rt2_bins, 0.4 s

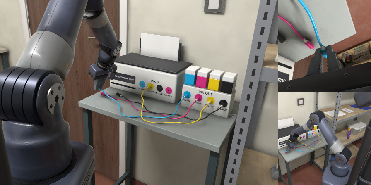R 627 8 56, 28 32 -90, -75 66 0, 12. Camera -397 -266 458, 92 8 -38, 10 -99 3

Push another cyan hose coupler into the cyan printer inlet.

0 121 101 166 128 128 54 255
